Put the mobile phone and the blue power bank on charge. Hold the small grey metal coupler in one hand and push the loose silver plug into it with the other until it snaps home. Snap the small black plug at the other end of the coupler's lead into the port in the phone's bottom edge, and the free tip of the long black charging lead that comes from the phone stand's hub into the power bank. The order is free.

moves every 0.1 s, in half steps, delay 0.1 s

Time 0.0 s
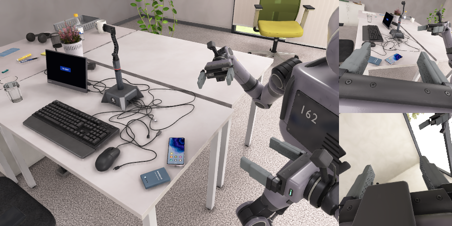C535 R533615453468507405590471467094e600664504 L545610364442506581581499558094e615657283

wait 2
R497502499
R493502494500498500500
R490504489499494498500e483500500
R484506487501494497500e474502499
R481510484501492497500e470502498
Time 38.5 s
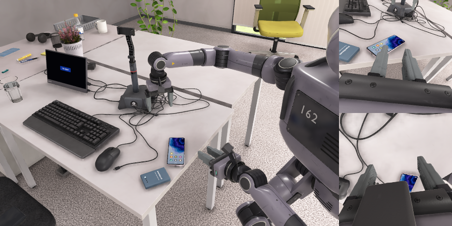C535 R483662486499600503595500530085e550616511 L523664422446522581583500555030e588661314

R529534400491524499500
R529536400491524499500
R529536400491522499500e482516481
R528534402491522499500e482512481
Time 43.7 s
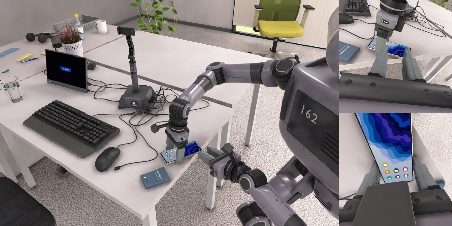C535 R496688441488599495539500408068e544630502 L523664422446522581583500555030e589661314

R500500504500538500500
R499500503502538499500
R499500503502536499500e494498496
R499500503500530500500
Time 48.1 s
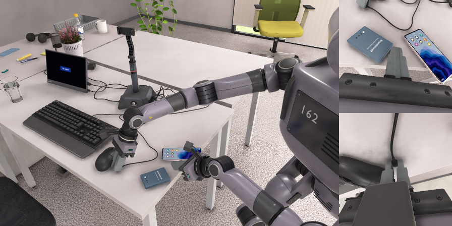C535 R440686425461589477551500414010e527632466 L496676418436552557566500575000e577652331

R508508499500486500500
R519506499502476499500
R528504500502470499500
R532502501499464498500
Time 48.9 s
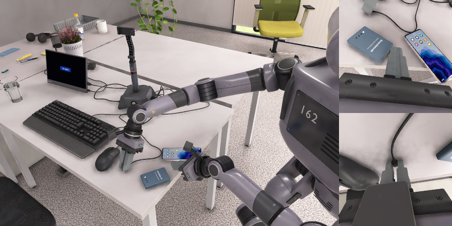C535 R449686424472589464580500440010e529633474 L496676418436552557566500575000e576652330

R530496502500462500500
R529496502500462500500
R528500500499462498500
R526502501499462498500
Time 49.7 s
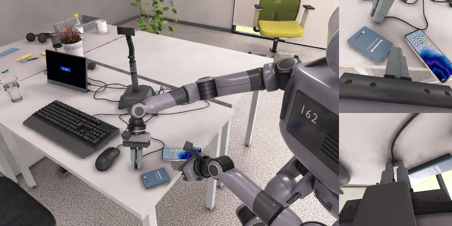C535 R460686425496589455600500490010e530633476 L496676418436552557566500575000e576652330

R525502504499466498500
R518502504499472498500
R511500502500482500511
R507500502500492500500
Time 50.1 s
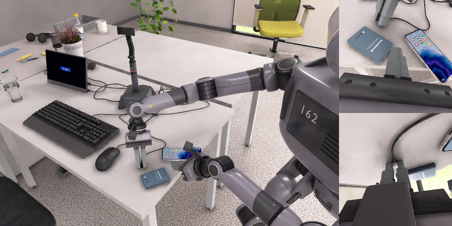C535 R465686426506589455599500513010e529633475 L496677418436552557566500575000e576652330

hold
R501502502500500500500
hold
R498500501507500502500
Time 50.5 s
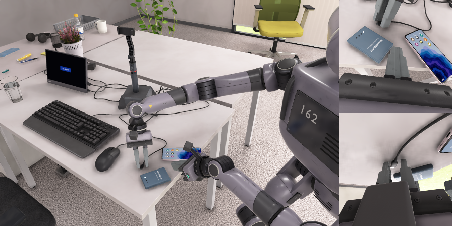C535 R466686426507589455599500515021e529633475 L496677418436552557566500575000e576652330

R497500503513500501500
R497500503523500504500
R498502507532500505500
R498502507536500506500
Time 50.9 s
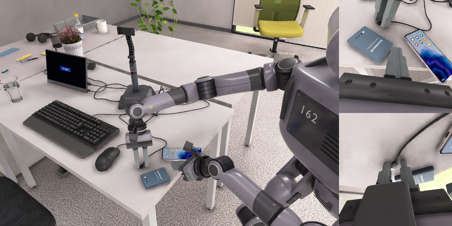C535 R465686427505594466599500515021e529632474 L496677418436552557566500575000e576652330

R498502507536500504500
R498500507538500505500
R499500509538500505500
R498500507536500506500
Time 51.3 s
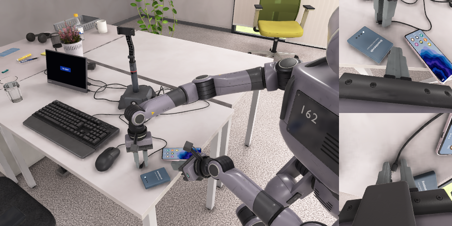C535 R465687429501600492599500515021e527628469 L496676418436552557566500575000e576652330

R499500509534500505500
R498500507527500503500
R500500504520500501500
hold
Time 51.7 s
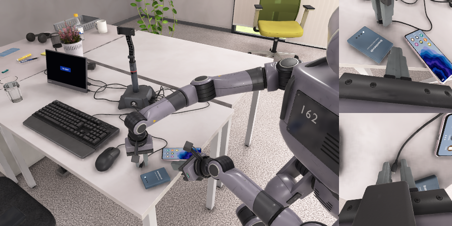C535 R464686430498599514599500515021e525626463 L496676418436552557566500575000e577652331

R500502500503500501500
hold
hold
hold
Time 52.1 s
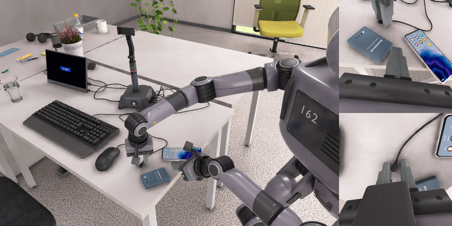C535 R464686430497599517599500515021e525626462 L496676418436552557566500575000e576652330

hold
R500502500500504500500 L494508502
R501504502500512500500 L489516506
R499504503502522499500 L485524510
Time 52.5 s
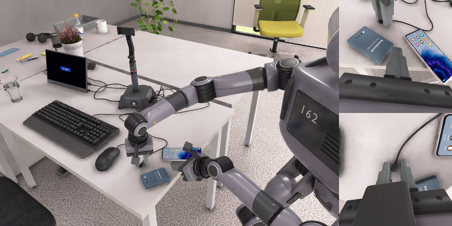C535 R465686430497599517599501513021e525626462 L495678418436552556566500575000e576652331

R499504503502532499500 L485528510
R499506503502536499500 L485528506
R500506504500536500500 L491524503
R498508505500534500500 L494518500498502501500
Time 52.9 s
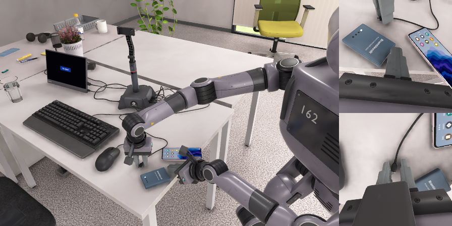C535 R464686430502599517600500491021e524626459 L492683420436552557566500575000e576651335

R498512505502530499500 L497512499
R500514504502520499500
R500516504502512499500
R498516507502506499479 L498502501
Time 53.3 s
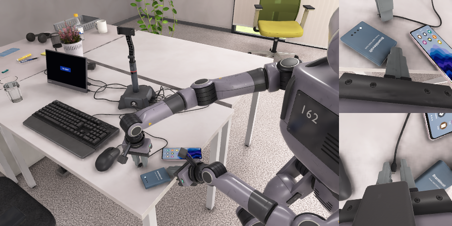C535 R464686430504599516597500474021e524626456 L492685420437553557567501574000e576651336

hold
hold
hold
hold
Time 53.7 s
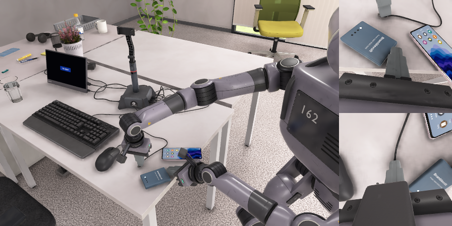C535 R464686430504599516596500472000e524625455 L492685420437553557567501574000e576651336

hold
hold
L498502501
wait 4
L498504501
L496504501
hold
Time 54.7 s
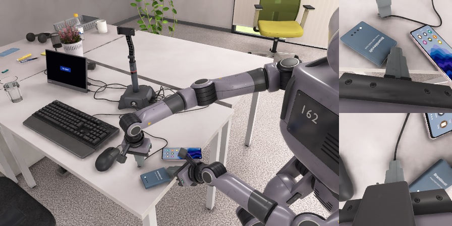C535 R464686430504599516596500472000e524625456 L492685420437553557567501574000e576651336

hold
hold
R501508504
R502498506501500497525
R500494506
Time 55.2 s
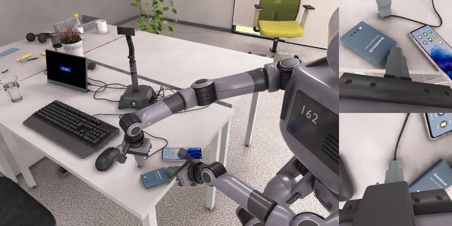C535 R464686430505599516596500472000e524625456 L492685420437553557567501574000e576651336

R498490507500502500500
R496492506500504500500
R496496508500504500500
R496500506500504500500
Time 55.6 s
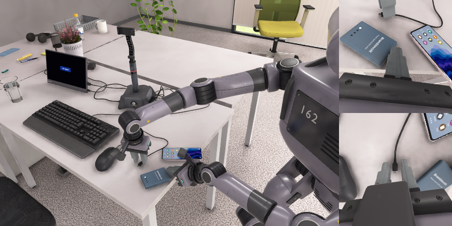C535 R464685432506599516595499470025e524625456 L492685420437553557567501574000e576651336

R498500505
hold
R498500501
hold
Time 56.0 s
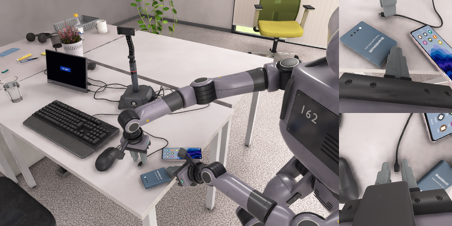C535 R463684433506599516595500469025e524624456 L492685420437553557567501574000e576651336

hold
R500504500500506500500
R502506499502510499500
R501512497502512499500
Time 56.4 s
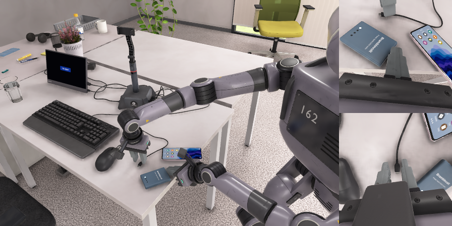C535 R463685433506599516594500466025e524624456 L492685420437553557567501574000e576651336

R501516497501512502500
R502516499501508502500
R501512502
hold
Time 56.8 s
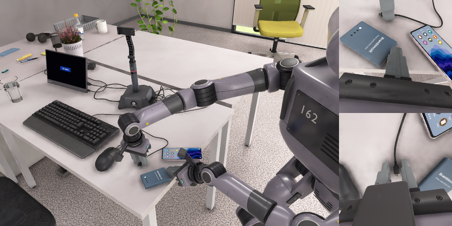C535 R464688432507598516592500460025e524625454 L492685420437553557567501574000e576651336

hold
R498504501500500500475
hold
hold
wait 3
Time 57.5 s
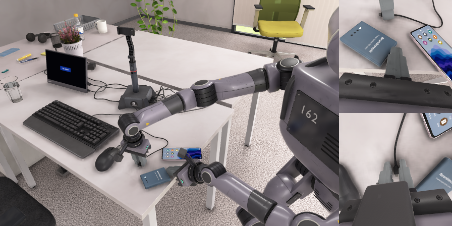C535 R463688432507598516592500460011e524625454 L492685420437553557567501574000e576651336

hold
hold
R500492500
R500482500
R498474501
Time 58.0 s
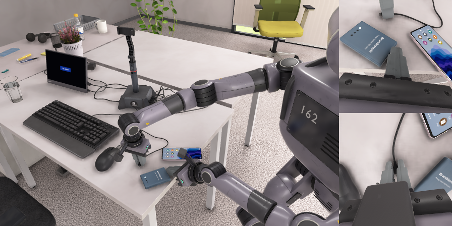C535 R463687432507598517592500460010e524625454 L492685420437553557567501574000e576651336

R499476503499494498500
R500484500498468494500
R500494500496438489500
R500500500493414486500
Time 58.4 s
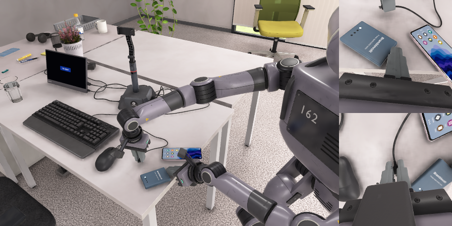C535 R463682432507598517597498475010e524623456 L492685420437553557567501574000e576651336

R500500500491398482500
R500500500491392482500
R499500498491390482500
R498502501493390481500
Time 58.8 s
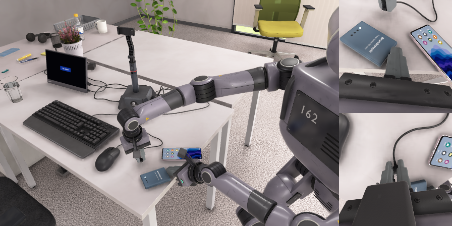C535 R464682432506599516588487546010e524622456 L492685420437553557567501574000e576651336

R498502501493390481500
R500500500492402484500
R500500500493420486500
R497498492495448493500
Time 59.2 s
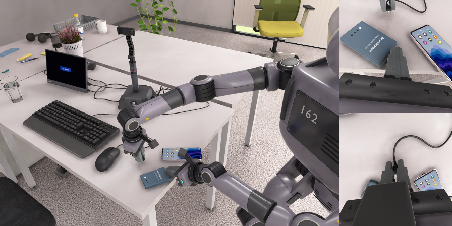C535 R463682432506599516532483593010e524622457 L492685420437553557567501574000e576651336

R495498481496472501500
R492496467495478508500
R490496455493474511500
R489496447492468512500
